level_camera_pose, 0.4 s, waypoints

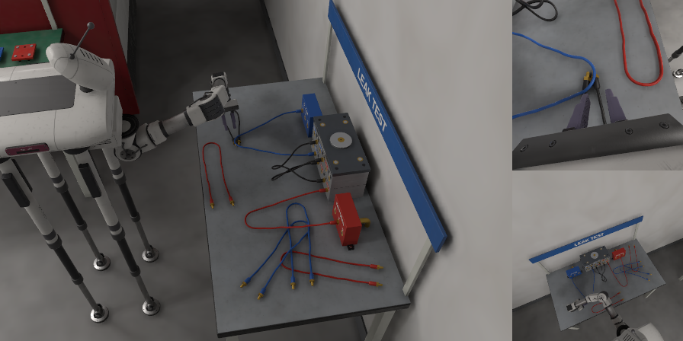R -147 1565 1588, 20 77 -61, -95 0 -31, 29. Base. Camera 1621, -1 76 64, 100 2 0
R463891647520577439405500469029 B500500500

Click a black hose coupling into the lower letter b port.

R464898645520577439405500469022
